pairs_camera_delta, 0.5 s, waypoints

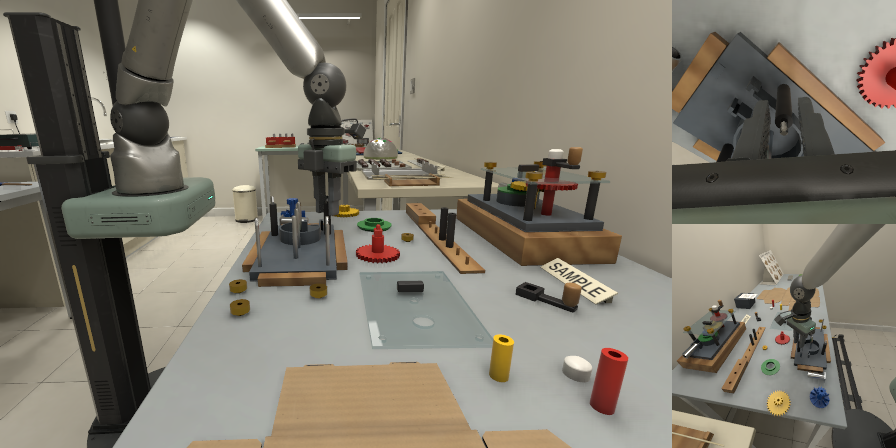R -17 -32 686, 1 96 28, 75 17 -64, 24. Base. Camera 1029, -1 -96 -28

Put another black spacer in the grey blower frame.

position x=+50 y=-58 z=-19 grip=+4
